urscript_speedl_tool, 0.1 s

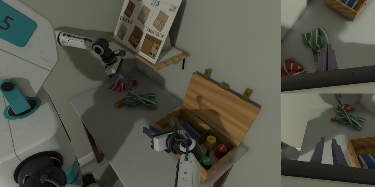R -1 647 523, -51 47 72, 86 25 44, 23. L -97 612 799, 41 91 0, -16 7 -98, 1. Base. Camera 818, -4 64 77, 100 5 0

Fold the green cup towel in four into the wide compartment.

speedl(in_tool([-0.007, -0.022, 0.022, 0.07, 0.23, -0.23]), a=5) # right
rq_move(209) # right
speedl(in_tool([0.034, 0.086, -0.112, -0.17, 0.05, 0.51]), a=5) # left
rq_move(255) # left
set_base([0.000, 0.000, 0.00])
